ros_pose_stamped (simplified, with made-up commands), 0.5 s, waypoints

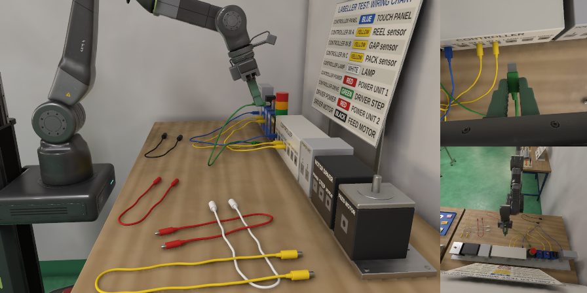R 623 -49 1063, 35 0 -94, -1 -100 -1, 14. Base. Camera 455 -1025 1242, 6 95 -30, 100 -7 -1
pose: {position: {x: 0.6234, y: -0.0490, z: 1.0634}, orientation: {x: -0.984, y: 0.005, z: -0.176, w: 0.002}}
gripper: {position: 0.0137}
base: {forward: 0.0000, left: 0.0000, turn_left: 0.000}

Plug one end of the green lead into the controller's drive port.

pose: {position: {x: 0.6447, y: -0.1218, z: 0.9535}, orientation: {x: -0.984, y: 0.006, z: -0.177, w: 0.000}}
gripper: {position: 0.0000}
base: {forward: 0.0000, left: -0.0001, turn_left: 0.000}
